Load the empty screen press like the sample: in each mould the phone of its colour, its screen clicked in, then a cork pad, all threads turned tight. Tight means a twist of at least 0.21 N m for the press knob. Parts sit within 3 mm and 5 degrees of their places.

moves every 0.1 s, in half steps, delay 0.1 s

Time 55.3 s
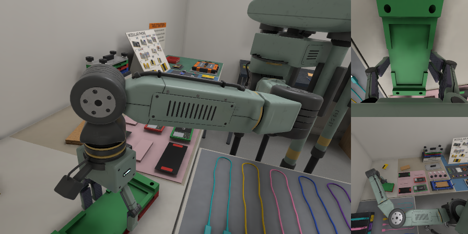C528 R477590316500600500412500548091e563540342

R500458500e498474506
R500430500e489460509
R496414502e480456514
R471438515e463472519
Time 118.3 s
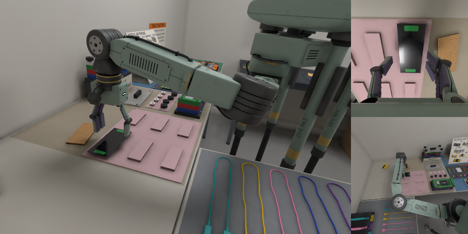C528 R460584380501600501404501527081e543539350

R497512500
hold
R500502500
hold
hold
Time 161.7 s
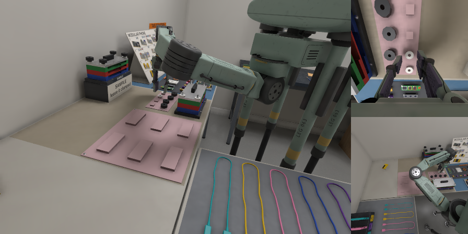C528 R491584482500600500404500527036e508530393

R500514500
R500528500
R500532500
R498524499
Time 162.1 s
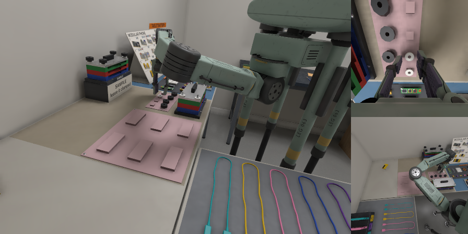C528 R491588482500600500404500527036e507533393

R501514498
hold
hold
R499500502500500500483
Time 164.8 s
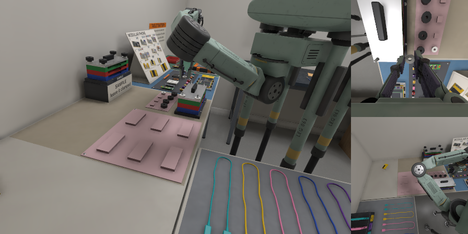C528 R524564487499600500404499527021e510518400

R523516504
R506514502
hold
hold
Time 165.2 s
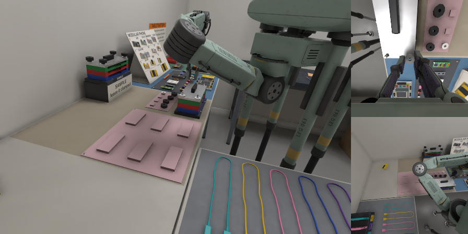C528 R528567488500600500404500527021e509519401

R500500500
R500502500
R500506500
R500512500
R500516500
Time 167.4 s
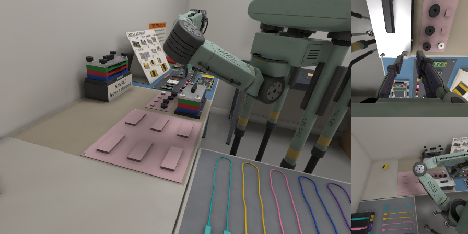C528 R521565489500600500404500527036e509520401

R405540516e484532510
R408560516e482540511
R413566516e482542511
R429562513e485534511
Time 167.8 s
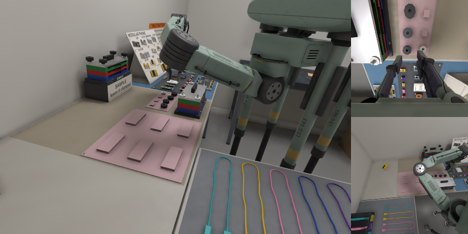C528 R502575493501600500404501527036e505527404

R447552510
R472536505
R490522502
R497512500
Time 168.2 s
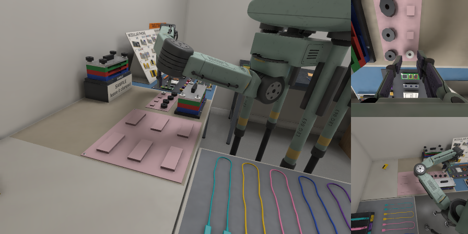C528 R495583494500600500404500527036e503532405

R500506500
hold
hold
hold
R500516500
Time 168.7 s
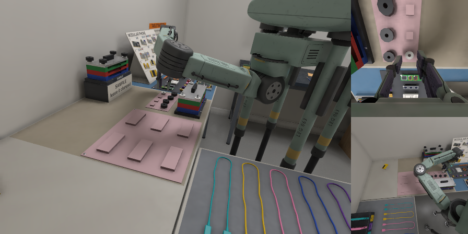C528 R495584494500600500404500527036e503532405

R500530500
R500532500
R500524500
R502514501
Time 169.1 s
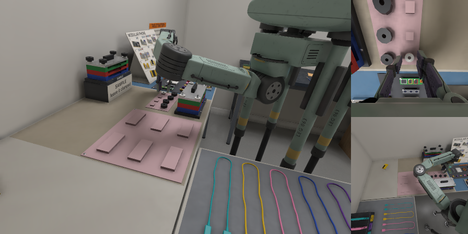C528 R495589494500600500404500527036e503535404

hold
hold
R500500500500500500483
hold
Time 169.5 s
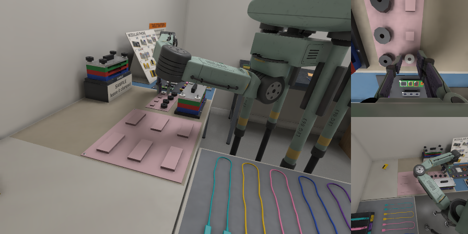C528 R495590494500600500404500527036e503536405

hold
hold
hold
hold
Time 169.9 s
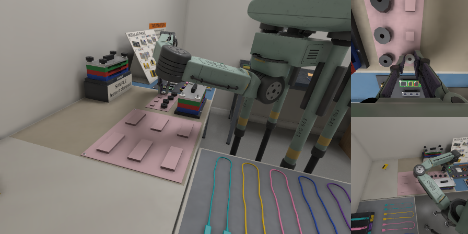C528 R495590494500600500404500527022e503536405

R500500500500500500496
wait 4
R500480500e504484498
R500456500e506472502
R501428498e509462505
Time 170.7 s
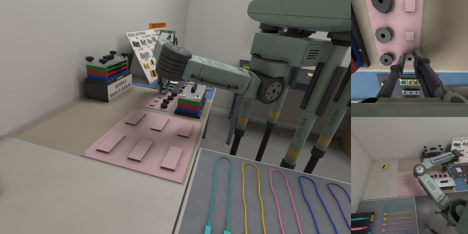C528 R495586494500600500404500527022e503533405

R506412500e510458506
R529414493e514456499
R559430490
R582456483
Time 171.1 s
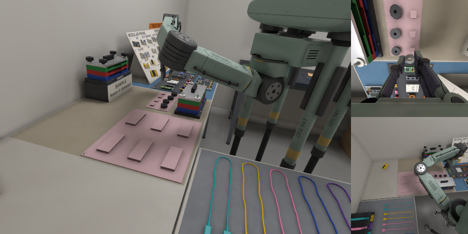C528 R501569493500600501404499527022e506524404

R593474480
R600486478e516478482
R602488479e514476486
R603492477e513478490
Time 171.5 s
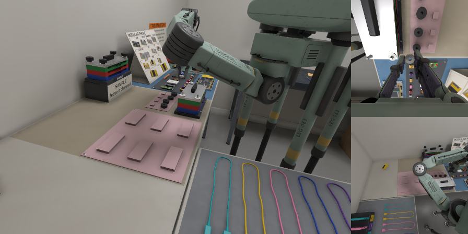C528 R521565489499600500404499527022e509519400

R602496479e511480496
R592502481e510482498
R581504485e506486502
R552512489e496504507
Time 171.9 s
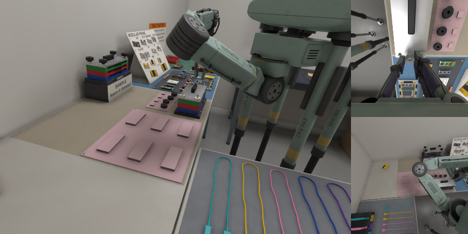C528 R541564484499600500404499527022e511515400

R525518495e488520508
R507516498e490518505
R502506501
hold
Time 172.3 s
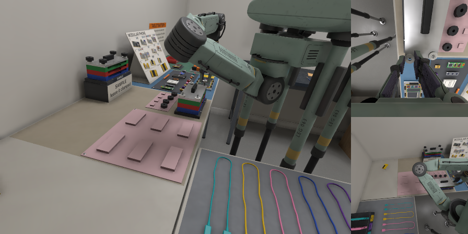C528 R544567484500600500404500527022e510518401

R500500500
hold
R500506500
R500512500
R500518500
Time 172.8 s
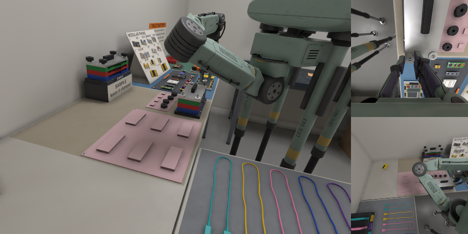C528 R544568484500600500404500527022e509518401

R500518500
R500518500
R500516500
R500510500
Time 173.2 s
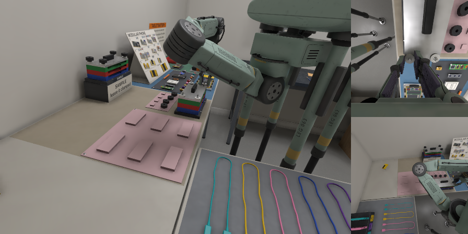C528 R544571484500600500404500527022e509520401

hold
hold
R500500500500500500511
hold
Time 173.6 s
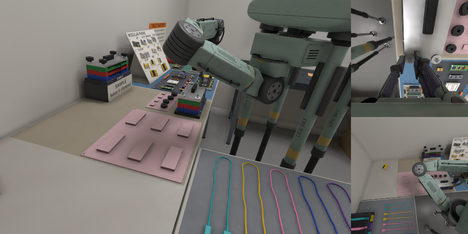C528 R544572484500600500404500527022e509520401

hold
hold
hold
hold
R500478500
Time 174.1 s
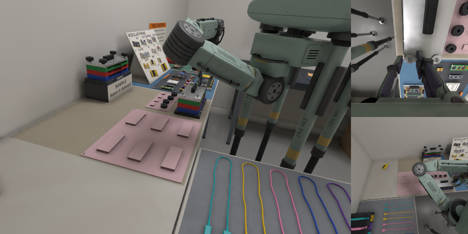C528 R544572484500600500404500527033e509520401

R493456496500498500510
R464454477500494500500
R433468456500488500500
R414486440500484500500e526526423
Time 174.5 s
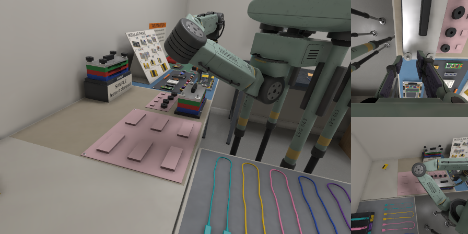C528 R539565481500600500403500524041e511521394

R407496437500482500500e529530422
R407504437499482502500e531526429
R405508435499480502500e544502433
R407514437499482502500e545498441
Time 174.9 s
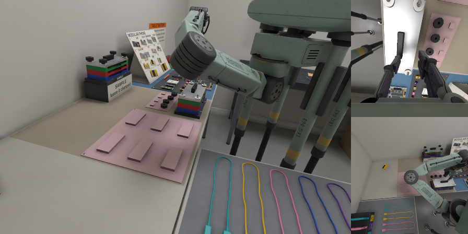C528 R519564468500600501401500511043e518526378

R408522438499482502500e533514452
R416542444499484502500e520532462
R433558456499486502500e512536471
R460564473e506534481
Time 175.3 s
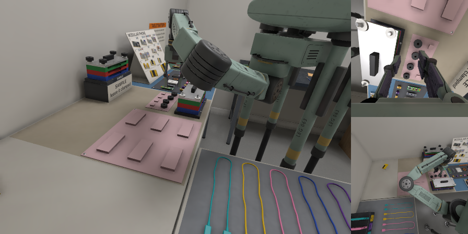C528 R501571455501600500400501498043e523531369

R483560489
R497544497
R500526500
R500512500
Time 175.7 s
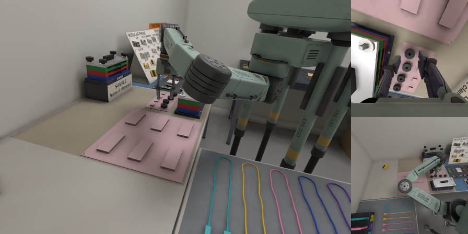C528 R497581453500600500400500496043e523536368

R500508500
hold
hold
hold
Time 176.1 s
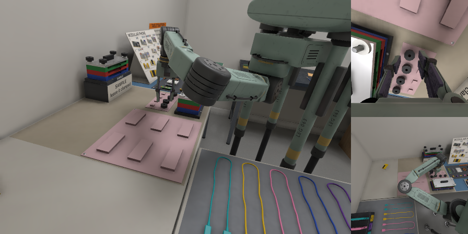C528 R497583453500600500400500496043e523537368

R500510503
R499524502
R500530500
R500530500
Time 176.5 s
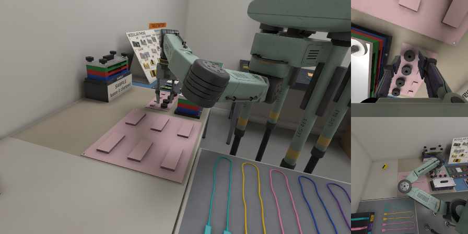C528 R497587453500600500400500496043e523539367

R500526500
R500520500
R500510500
hold
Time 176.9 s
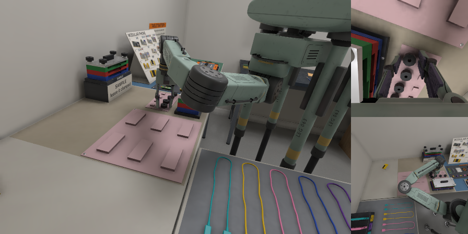C528 R497591453500600500400500496043e522541367

R500500500
R500500500500500500481
hold
hold
hold
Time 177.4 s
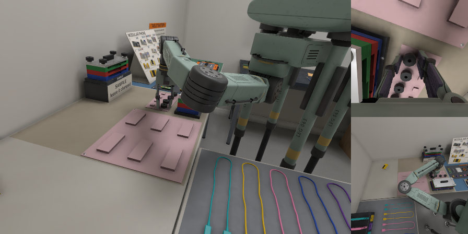C528 R497591453500600500400500496032e522541367

hold
hold
hold
R500500500500500500493
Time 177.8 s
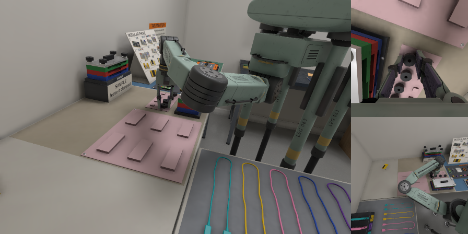C528 R497591453500600500400500496029e522541367

hold
hold
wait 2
R500476500e503484500
R500454500500498500500e503472503
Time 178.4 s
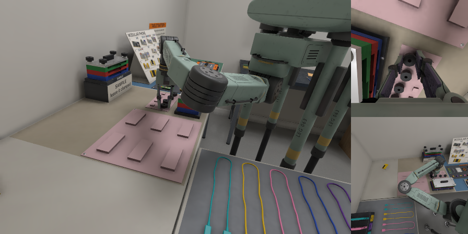C528 R497589453500600500400500496029e522540367

R500444500500486500500e505466504
R500446500500472500500e506462505
R500448500500462500500
R500446500500460500500
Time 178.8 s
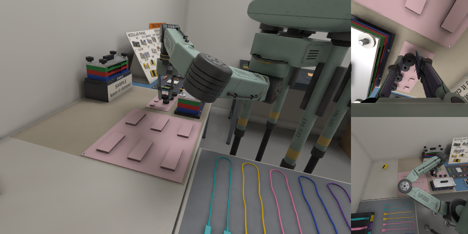C528 R497577453499600500402499479029e524532368

R501448498500462500500
R504450498500462500500
R512458495501460498500e520460498
R522470493501462498500
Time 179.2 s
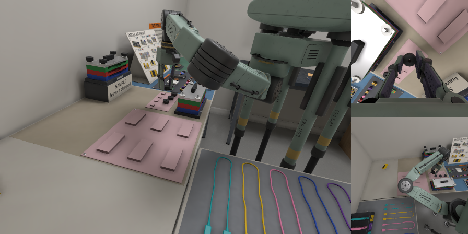C528 R498567453500600500412500452029e527524368

R534482487500462500500
R544492482498462499500
R548494480500462500500
R549496479501462498500
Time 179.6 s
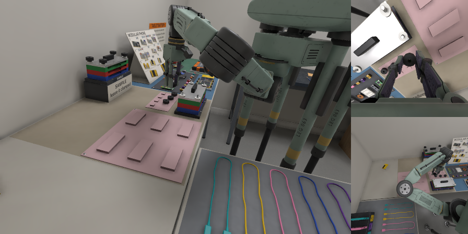C528 R507564449499600500429499430029e534519364

R549496479501462498500e548476480
R549498479498460499500e547478479
R550496482498462499500e529504478
R550496482501462498500e524514478
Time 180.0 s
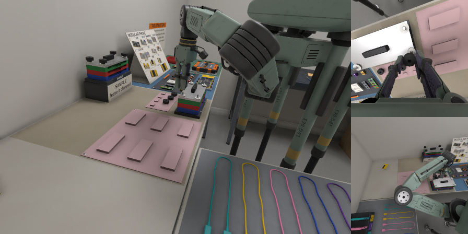C528 R517564445499600500452499412029e543516359

R548498480501462498500
R551498480498462499500
R545498484498466499500
R537500484501470498500
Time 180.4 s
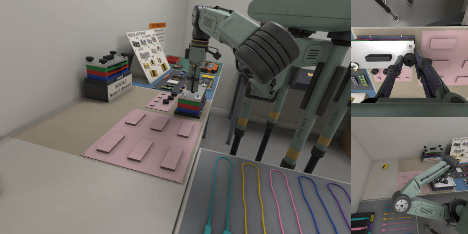C528 R528563441499600500477499403029e551515355

R525510489501480498500
R512520495500490500500
R503516500
hold
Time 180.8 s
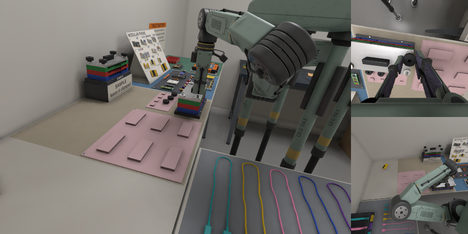C528 R531566439500600500487500401029e555515353

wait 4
R500502500
R498506499
R498510499
R500512500
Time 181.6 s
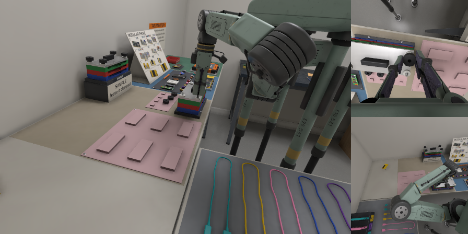C528 R531567439500600500487500401029e555516353

R501512498e494512498
R501510498e488518498
R500506500e490514499
hold
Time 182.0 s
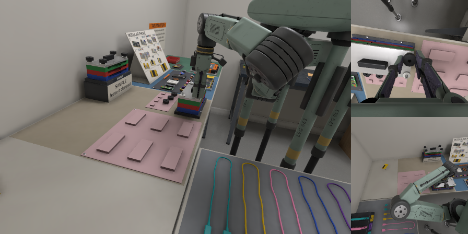C528 R531569439500600500487500401029e553518352

hold
hold
R500504500500544500500
R500504500500588500500
